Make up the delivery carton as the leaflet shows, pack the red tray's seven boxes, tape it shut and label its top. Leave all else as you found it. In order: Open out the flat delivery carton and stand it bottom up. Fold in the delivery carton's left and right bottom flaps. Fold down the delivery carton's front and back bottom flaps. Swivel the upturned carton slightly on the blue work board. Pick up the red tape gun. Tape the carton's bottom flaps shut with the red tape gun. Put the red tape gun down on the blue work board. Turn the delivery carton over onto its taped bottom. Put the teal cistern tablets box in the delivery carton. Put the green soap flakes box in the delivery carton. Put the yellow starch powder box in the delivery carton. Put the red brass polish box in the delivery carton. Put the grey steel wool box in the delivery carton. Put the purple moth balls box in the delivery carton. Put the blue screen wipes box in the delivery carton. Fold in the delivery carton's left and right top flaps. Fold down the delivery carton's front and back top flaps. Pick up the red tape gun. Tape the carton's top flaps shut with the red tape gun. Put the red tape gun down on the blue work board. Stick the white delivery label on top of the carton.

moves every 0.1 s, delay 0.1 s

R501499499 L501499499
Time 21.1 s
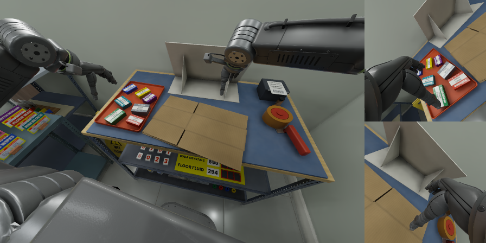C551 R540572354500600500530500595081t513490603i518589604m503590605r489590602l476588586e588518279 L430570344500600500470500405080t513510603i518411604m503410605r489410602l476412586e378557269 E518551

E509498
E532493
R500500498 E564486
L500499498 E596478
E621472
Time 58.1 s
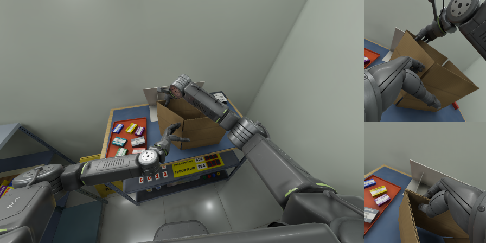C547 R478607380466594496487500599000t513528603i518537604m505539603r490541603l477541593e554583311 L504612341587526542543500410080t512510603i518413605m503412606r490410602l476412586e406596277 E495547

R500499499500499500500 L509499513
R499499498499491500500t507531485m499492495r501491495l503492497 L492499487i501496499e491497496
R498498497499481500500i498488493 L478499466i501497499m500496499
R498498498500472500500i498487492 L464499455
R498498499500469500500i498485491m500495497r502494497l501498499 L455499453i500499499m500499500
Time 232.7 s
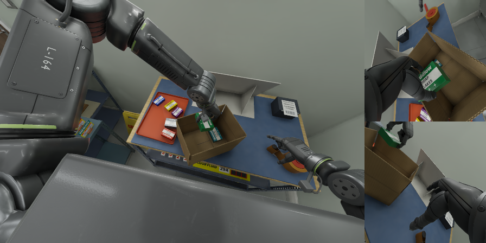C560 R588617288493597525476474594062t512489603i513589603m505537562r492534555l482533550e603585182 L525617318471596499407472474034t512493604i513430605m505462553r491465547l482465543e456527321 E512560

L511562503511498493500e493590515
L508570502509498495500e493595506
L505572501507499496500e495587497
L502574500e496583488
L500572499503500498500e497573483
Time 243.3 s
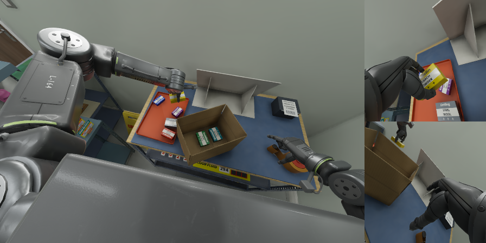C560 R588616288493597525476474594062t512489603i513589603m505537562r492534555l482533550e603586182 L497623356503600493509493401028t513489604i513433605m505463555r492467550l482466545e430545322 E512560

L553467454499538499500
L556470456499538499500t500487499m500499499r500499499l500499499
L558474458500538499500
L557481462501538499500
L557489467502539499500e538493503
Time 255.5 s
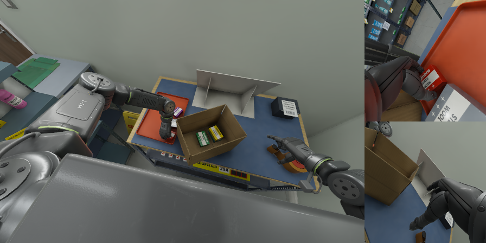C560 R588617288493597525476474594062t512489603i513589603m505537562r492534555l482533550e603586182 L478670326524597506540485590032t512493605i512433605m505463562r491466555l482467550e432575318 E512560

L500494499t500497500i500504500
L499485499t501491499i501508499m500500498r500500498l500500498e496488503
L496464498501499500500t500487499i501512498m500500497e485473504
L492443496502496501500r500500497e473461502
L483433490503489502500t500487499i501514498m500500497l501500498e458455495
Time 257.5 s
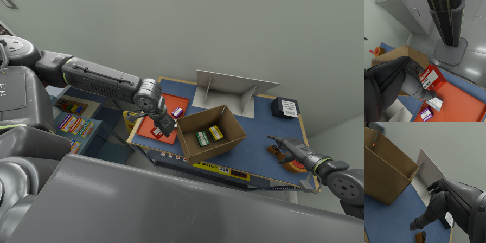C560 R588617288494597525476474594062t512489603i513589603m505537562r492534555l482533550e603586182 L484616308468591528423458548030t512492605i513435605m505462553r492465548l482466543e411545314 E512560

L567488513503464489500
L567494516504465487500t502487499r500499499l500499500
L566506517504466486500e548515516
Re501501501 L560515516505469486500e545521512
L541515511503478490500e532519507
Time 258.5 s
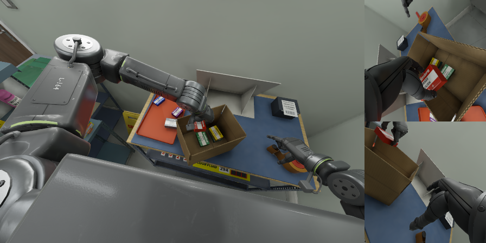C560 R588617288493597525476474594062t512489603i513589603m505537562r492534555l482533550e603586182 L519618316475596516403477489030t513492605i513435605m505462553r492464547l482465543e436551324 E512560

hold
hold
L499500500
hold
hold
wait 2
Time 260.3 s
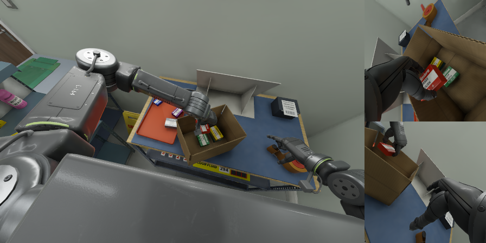C560 R588617288493597525476474594062t512489603i513589603m505537562r492534555l482533550e603586182 L527633319478597514405482476030t513492605i513435605m505462553r492464547l482465543e445567323 E512560

L506573500502496497500e515547486
L501560499501498498500
L499544498
L499527498
L499517499t500490499i500509498
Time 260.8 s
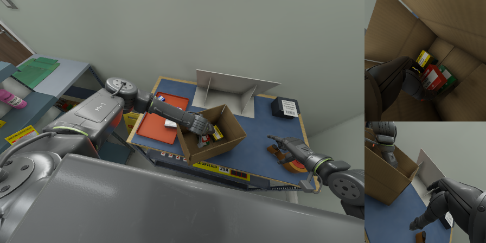C560 R588617288493597525476474594062t512489603i513589603m505537562r492534555l482533550e603586182 L530660319480597514406484471030t513492605i513435605m505462553r492464547l482465543e449582318 E512560

L499509499t500497500i500503500
Lt500501500i500499500
Lt500501500i501499500
Lt500502500i500499500
Lt500502500i500498500
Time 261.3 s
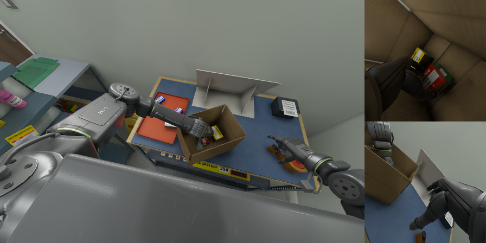C560 R588617288493597525476474594062t512489603i513589603m505537562r492534555l482533550e603586182 L530664319480597514406485471033t513493605i513433605m505462553r492464547l482465543e449584317 E512560

Lt500506500i500493500m500500501r500501501l500500501
Lt500505500i500493500m500501505r500502503l500500502
Lt500502500m500500505r500501505l500501503
Lt499498500m500500505r500501504l500501503
Lm500500505
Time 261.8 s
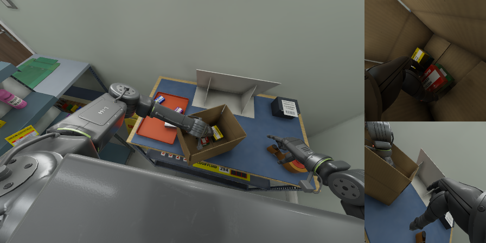C560 R588617288493597525476474594062t512489603i513589603m505537562r492534555l482533550e603586182 L530664319480597514406485471041t513498605i513426605m505463557r492466550l481465545e449584317 E512560

Lm500501504r500500502l501502503
Lm500501503r500500503l501501503
Lr500500502l500500501
Lr500500502l500500501
Ll500500501
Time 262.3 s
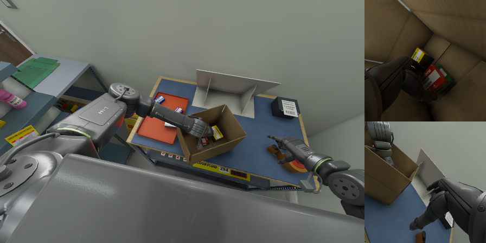C560 R588617288493597525476474594062t512489603i513589603m505537562r492534555l482533550e603586182 L530664319480597514406485471038t512496605i513426605m505464562r492466555l482467550e449584317 E512560

hold
hold
L499499499
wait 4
L499486499
L499471499
L498451500e494471512
L498436499e493459515
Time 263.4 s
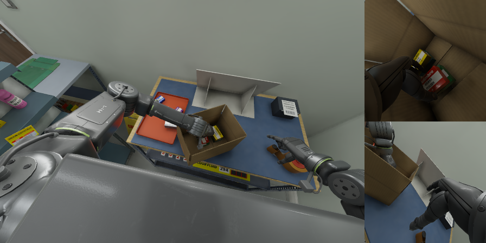C560 R588617288493597525476474594062t512489603i513589603m505537562r492534555l482533550e603586182 L530657319480597514406485471038t512496605i513426605m505464562r492466555l482467550e448579319 E512560

L499425499
L499421499
L499420499
L498424499e494452507
L498447499
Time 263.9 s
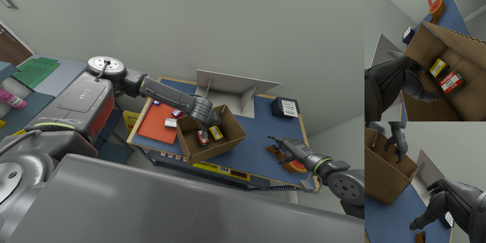C560 R588617288493597525476474594062t512489603i513589603m505537562r492534555l482533550e603586182 L530624320481597514406485471038t512496605i513426605m505464562r492466555l482467550e444559324 E512560

L499473499
hold
hold
hold
hold
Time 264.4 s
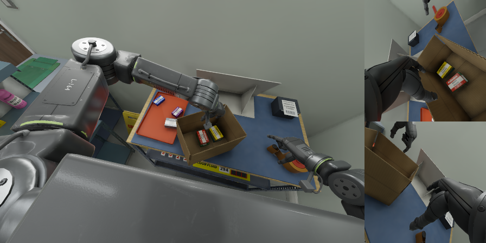C560 R588616288493597525476474594062t512489603i513589603m505537562r492534555l482533550e603586182 L530614319480597514406485471038t512496605i513426605m505464562r492466555l482467550e444553325 E512560

hold
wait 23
L496499501500502501500t500501500i499499500
L484496512501510504500t500505500i499495500
L470492525502518507500i500495500
L461491532502524508500
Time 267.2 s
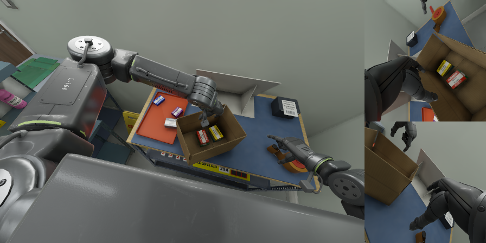C560 R588616288493597525476474594062t512489603i513589603m505537562r492534555l482533550e603586182 L525613324477596517404481481044t512499605i512422606m505464562r492466555l482467550e439551324 E512560

L459492533502526508500
L461494531502527508500
L464497528502527508500
L467500525502527506500
L469504522502528505500
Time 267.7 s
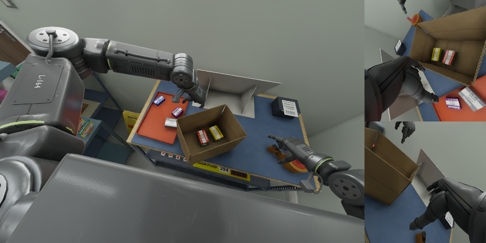C560 R588616288493597525476474594062t512489603i513589603m505537562r492534555l482533550e603586182 L508611338476592530407469520046t512501605i513421605m505464562r492466555l482467550e426547321 E512560

L471509519501529503500e483504494
L473513515500530502500
L475517512498530500500
L477521508497531500500
L479524506497532499500
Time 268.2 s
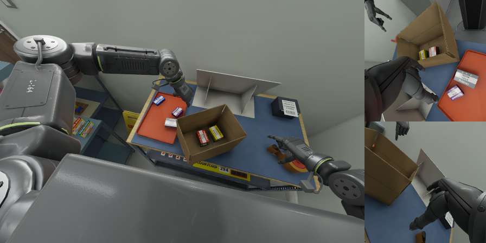C560 R588616288493597525476474594062t512489603i513589603m505537562r492534555l482533550e603586182 L497617345489593536426468559046t512501605i513421605m505464562r492466555l482467550e419551318 E512560

L480526503496534499500
L480527502495535499500e503516500
L481528500494535499500
L482529499494535499500
L484532497494535499500e517512505
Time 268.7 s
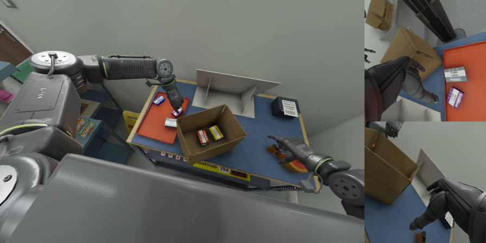C560 R588616288493597525476474594062t512489603i513589603m505537562r492534555l482533550e603586181 L490628346508595530462475589046t512501605i513421605m505464562r492466555l482467550e419558318 E512560

L484540497494534499500e523508507
L485550497494532499500e530510508
L488560498495525499500e534521506
L492562498497518499500e532530501
L495545499
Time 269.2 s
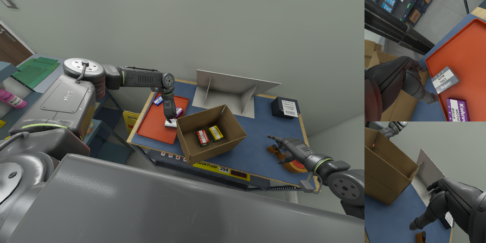C560 R588617288494597525476474594062t512489603i513589603m505537562r492534555l482533550e603586181 L484653344521597513509485598046t512501605i513421605m505464562r492466555l482467550e433568321 E512560

hold
hold
L499500499
hold
hold
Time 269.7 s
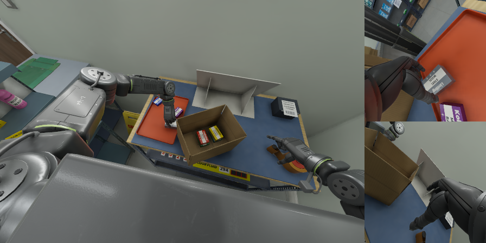C560 R588617288493597525476474594062t512489603i513589603m505537562r492534555l482533550e603586181 L483659344521597513512485598046t512501605i513421605m505464562r492466555l482467550e435571320 E512560

hold
L499499499
hold
hold
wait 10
L499510499t500501500i500499500
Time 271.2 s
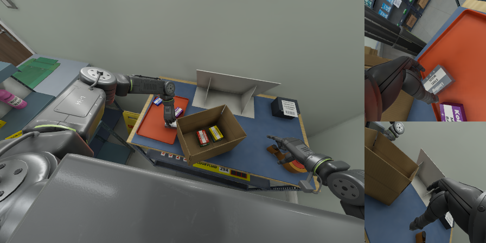C560 R588617288493597525476474594062t512489603i513589603m505537562r492534555l482533550e603586181 L483659344521597513512485598046t512501605i513421605m505464562r492466555l482467550e435571320 E512560

L499520498t500498500i500502500
L499527498t500496500i500504500
L499526498
L499517498t500496500i500504500
L499508498t500496500i500504500
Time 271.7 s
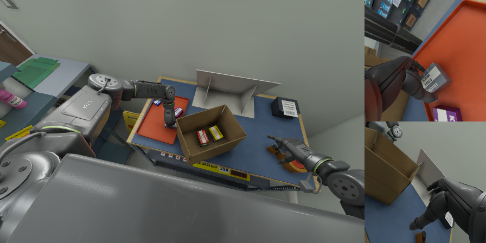C560 R588617288493597525476474594062t512489603i513589603m505537562r492534555l482533550e603586181 L483668344521597512512485598041t513498605i513424605m505464562r492466555l482467550e439578318 E512560

Li500504500
Lt500497500i500504500
Lt500502500i499500500
L499499499t500497500i500504500
L499494499t501492500i501509500m500500498r500500498l501500498
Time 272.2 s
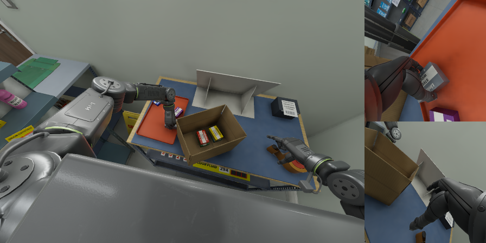C560 R588617288493597525476474594062t512489603i513589603m505537562r492534555l482533550e603586181 L483670344521597513512485598037t512496605i512427605m505464562r492466555l482467550e439579318 E512560

L499484499500499500500t501488500i501512500m500500497
L500462499500497501500r500500497e484472507
L500440498501495502500t500487499i500512499m500500497l500500498e477458509
L501426495502489505500r500500498e471449506
L502423491502483507500i501512499m500500497r500500498l500500498e472449502
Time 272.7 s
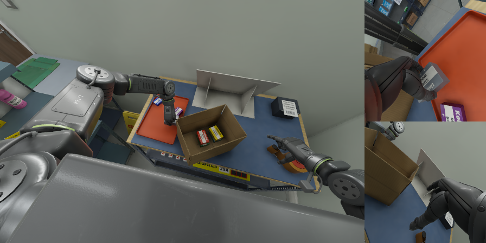C560 R588617288493597525476474594062t512489603i513589603m505537562r492534555l482533550e603586181 L483655343519597515508484598034t513493605i512430606m505464558r492466552l482467547e434570320 E512560

L504429488503475510500r500500498l501499498e478453500
L505439486504469512500e484457499
L506451485504466513500m500500498r500500498l500500498e491463498
L508459484504465513500e497464498
L510466482505465513500
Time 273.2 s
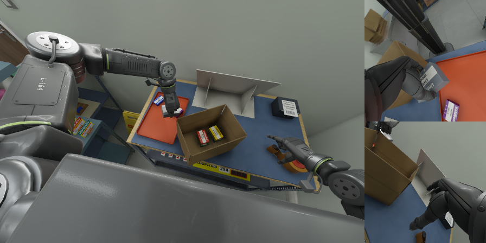C560 R588616288493597525476474594062t512489603i513589603m505537562r492534555l482533550e603586182 L485625338491597524466474590034t512493605i513430606m505463555r492466549l482467544e424546320 E512560

L512469479506465512500m500499498r500499499l500499499
L515472475507466511500
L518474471508468509500
L522479467509471507500r499499499l500499499e521467499
L527483466510472505500e528467499
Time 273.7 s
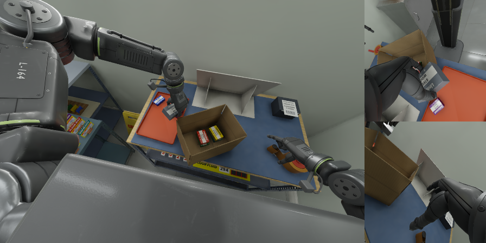C560 R588616288493597525476474594062t512489603i513589603m505537562r492534555l482533550e603586181 L491613329465591524434458563034t512493605i513430606m505463553r492466548l482466543e427534320 E512560

L536487469510473501500e536470499
L545491475509472497500e542477499
L556495486508470491500e545485500
L565499496508469487500e548494501
L571504506507470483500e542516506
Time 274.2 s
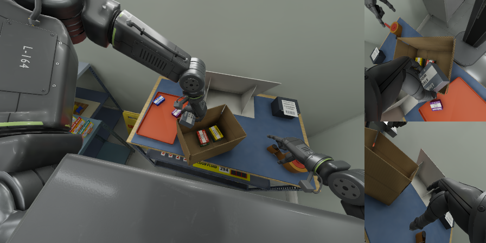C560 R588617288493597525476474594062t512489603i513589603m505537562r492534555l482533550e603586182 L513609318458589518412455517034t512493605i513430606m505463553r491465547l482465543e448522320 E512560

L568509511507472482500e534531509
L547508509504481486500e522528507
L522503505502490492500e508516504
L505500501501497496500e502505501
Le498503501
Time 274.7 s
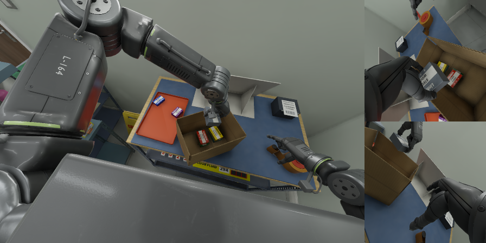C560 R588617288493597525476474594062t512489603i513589603m505537562r492534555l482533550e603586181 L532612321469594514405470491034t512493605i513430606m505463553r491465547l482465543e457530322 E512560

Lt502489500r500499499
L499500500
hold
hold
Lt500488499
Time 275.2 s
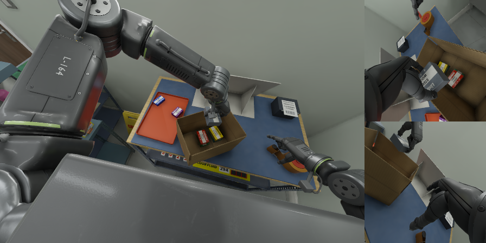C560 R588617288493597525476474594062t512489603i513589603m505537562r492534555l482533550e603586181 L533612322470594514405471491034t514493605i513430606m505463553r491464547l482465542e457530322 E512560

hold
hold
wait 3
L517518504502493495500e511524504
L533538508503486491500e523545505
L538557509504485490500
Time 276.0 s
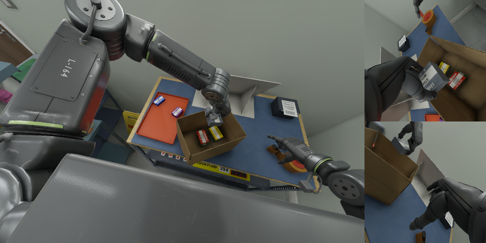C560 R588617288494597525476474594062t512489603i513589603m505537562r492534555l482533550e603586182 L538618323473595514404475484034t513493605i513430606m505463553r491464547l482465542e461538323 E512560

L531566507503488491500e522568499
L519573503503493493500
L510574500502496495500e511571490
L503561499e505560488
L499545498501499499500
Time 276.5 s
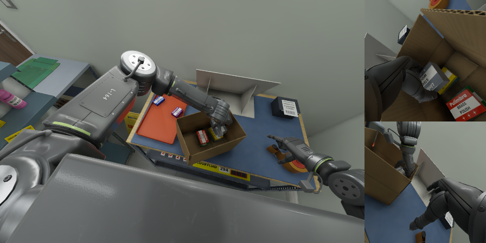C560 R588617288493597525476474594062t512489603i513589603m505537562r492534555l482533550e603586181 L547648325479597514405484472034t513493605i513430606m505463553r491464547l482465542e468566321 E512560

L499528498
L499517499t499491499i500509499
L499509499t500497500i500503500
Lt500501500i500499500
Li500499500
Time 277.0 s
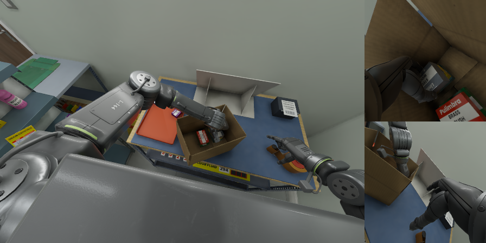C560 R588617288493597525476474594062t512489603i513589603m505537562r492534555l482533550e603586182 L547657325480597514405484471036t513494604i512428606m505463553r491464547l482465542e468574319 E512560

Lt500502500i500498500
Lt500502500i500498500
Lt500505500i500495500m500500501r500501501l500500501
Li500495500m500501505l501502502
Lm500501506r500500504l500501503
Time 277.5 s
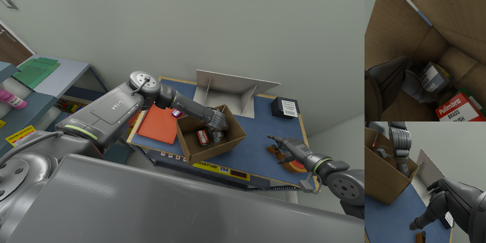C560 R588617288493597525476474594062t512489603i513589603m505537562r492534555l482533550e603586182 L547657325480597514405484471042t513498605i512424606m505463554r491465547l482465543e468574319 E512560

Lm500501506r500501503l500501505
Lm500500505r500501506l500501505
Ll500500503
Lr500500504
Ll501500501
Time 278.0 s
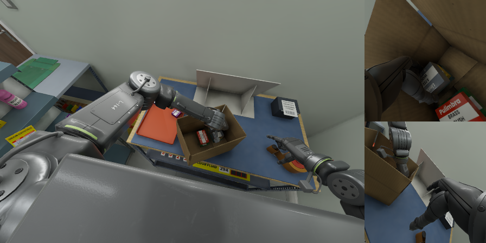C560 R588617288493597525476474594062t512489603i513589603m505537562r492534555l482533550e603586182 L547657325480597514405484471045t513500604i512422606m505464562r492466555l482466549e468574319 E512560

Lt499500500r500500501
hold
hold
Ll500500501
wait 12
L499487500
L499472500
L496451500500499499500
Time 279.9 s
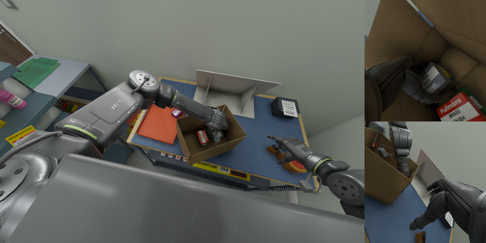C560 R588617288493597525476474594062t512489603i513589603m505537562r492534555l482533550e603586182 L547653325480597514405484471045t512500604i512422606m505464562r492466555l482467550e467571320 E512560

L492436500500497499500e485459513
L482430503499492499500e477454513
L471432505498487499500t500497500i500502500e467455511
L457441508497480498500t500498500i500501500
L444452510497474497500t500493501i500506501m500500499r500500499l500500499
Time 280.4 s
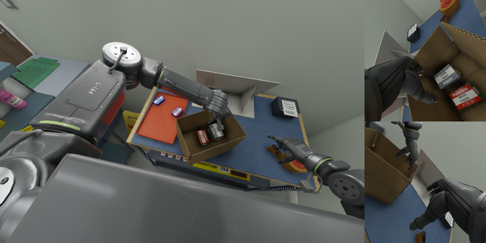C560 R588616288493597525476474594062t512489603i513589603m505537562r492534555l482533550e603585182 L540626327480597511409486461043t512499604i512423606m505464562r492466555l482467550e459556324 E512560

L434467512497469496500t500497500i500502500m500500501r500500501l500501500
L427480514496467496500t500496500i500503500m500499500r500500499e435491494
L424493515496465496500t501494500i501506500m500500498r500500498l500500498e434497489
L424501516496464496500t500501500i500498500m500500501r500500501l500499500e438500484
L426508516496463497500i500498500m500500501r500500501
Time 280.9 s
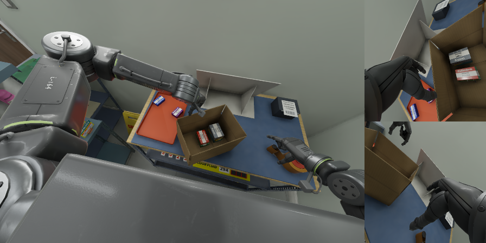C560 R588617288493597525476474594062t512489603i513589603m505537562r492534555l482533550e603586181 L508616333487599496441489420033t513492605i513429606m505463561r492466554l482467549e426550321 E512560

L428511517495463497500i500497499m500500501
L434516518495463497500l501500500
L441520519495463498500e467504482
L453526521495463500500e486501492
L466532524494463502500e507499504
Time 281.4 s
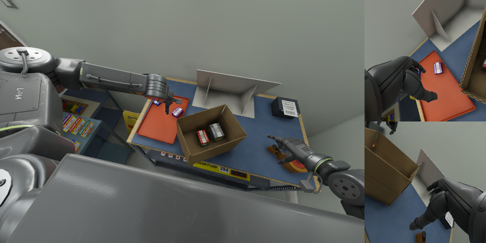C560 R588616288493597525476474594062t512489603i513589603m505537562r492534555l482533550e604586182 L481623341497599483493483402038t512496605i513426605m505463562r492466556l482467550e409552313 E512560

L488540528494463504500e530503517
L506544533494463505500e554508526
L520540535497463504500e564510526
L526532535501464502500e566512521
L529525533506464501500e565512515
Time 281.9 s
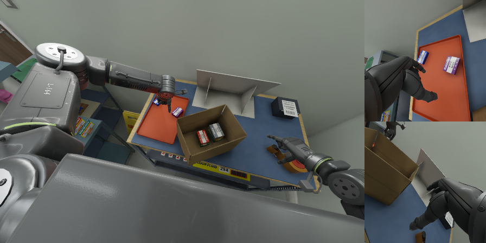C560 R588617288494597525476474594062t512489603i513589603m505537562r492534555l482533550e603586181 L482641355505597476548477415038t512496605i513426605m505463562r492466556l482467550e428556321 E512560

L529524531509466499500e562515509
L523538523509474499500e554528502
L515551515507483499500e544539496
L507543506
L502523502
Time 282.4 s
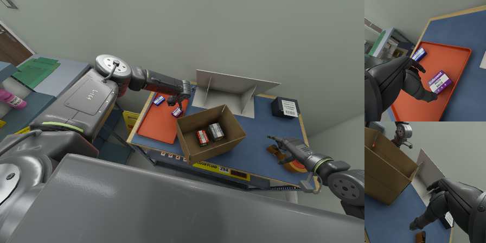C560 R588617288493597525476474594062t512489603i513589603m505537562r492534555l482533550e603585181 L491658365512599488575484436038t512496605i513426605m505463562r492466556l482467550e450567323 E512560

hold
L499501499501500500500
hold
hold
hold
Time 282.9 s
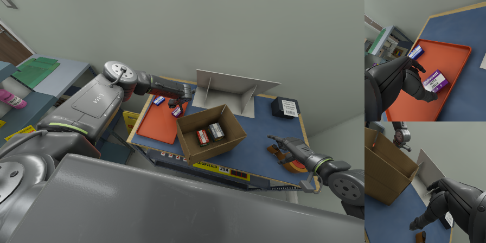C560 R588616288493597525476474594062t512489603i513589603m505537562r492534555l482533550e603585181 L491659366512599490576484436038t512496605i513426605m505463562r492466556l482467550e451569323 E512560

hold
hold
hold
L499499499
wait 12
L496507497500498500500t500502500i500498500
L494514496500497500500
